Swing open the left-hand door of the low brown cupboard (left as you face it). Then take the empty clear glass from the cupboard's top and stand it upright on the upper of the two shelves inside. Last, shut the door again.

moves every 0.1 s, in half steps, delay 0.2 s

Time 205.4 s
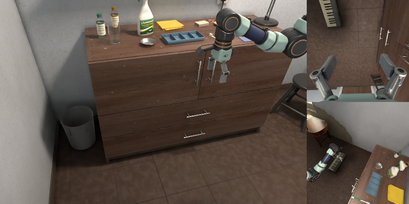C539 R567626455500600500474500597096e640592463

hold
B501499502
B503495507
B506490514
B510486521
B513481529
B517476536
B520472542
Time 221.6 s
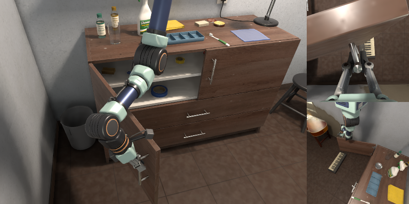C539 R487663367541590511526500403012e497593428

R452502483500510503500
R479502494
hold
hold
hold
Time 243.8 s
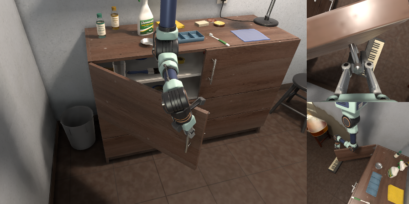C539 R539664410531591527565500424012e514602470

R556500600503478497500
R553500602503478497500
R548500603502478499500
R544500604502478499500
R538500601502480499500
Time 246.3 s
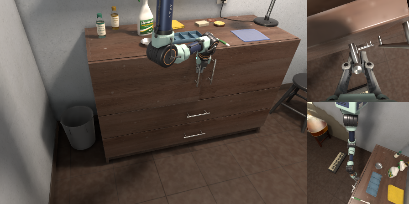C539 R568664532500591542600500499012e510602458

hold
hold
R498500504501500502532
hold
hold
R503502500500500500500
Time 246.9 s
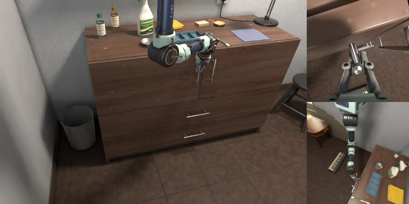C539 R567664534500591542600500501013e511602459

hold
hold
R501496492500500500506
R501492476
R501482455500500500529
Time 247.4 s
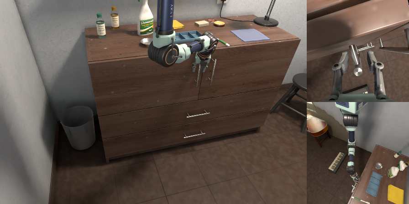C539 R567664534500591542600500501044e511602459

R501470433
R502454422500500500540
R501442418
R501436421
R502436425
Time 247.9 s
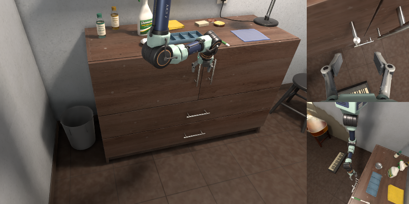C539 R568657521500590543600500501080e503601455

R502444441
R502460459
R501478476
hold
hold
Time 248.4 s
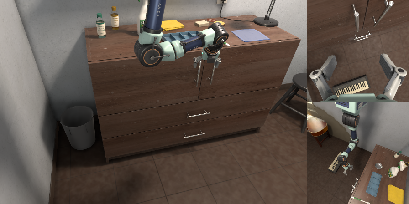C539 R568642504500590543600500501096e496600456

hold
hold
hold
hold
hold
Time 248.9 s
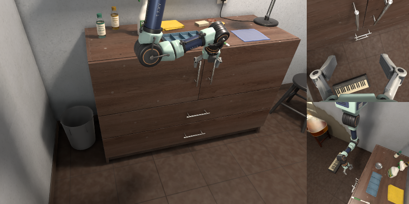C539 R568641503500591542600500501096e495600456

hold
hold
hold
hold
hold
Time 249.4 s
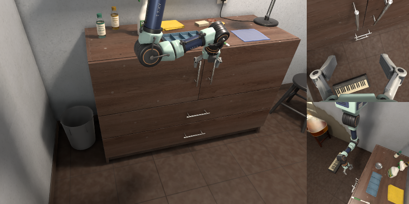C539 R568641503500591542600500501096e495600456

done
